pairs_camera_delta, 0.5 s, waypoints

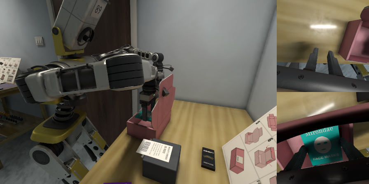R 52 110 683, 0 94 34, -47 30 -83, 84. L 137 -13 909, 7 98 16, -46 17 -87, 24. Base. Camera 436, -1 -94 -34

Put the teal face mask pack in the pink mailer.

R: position x=+2 y=+25 z=+8 rotation rx=+0.2 ry=+0.1 rz=-0.2 grip=-7 | L: position x=+0 y=+0 z=-1 | base forward=+0 left=+0 turn_left=+0.0
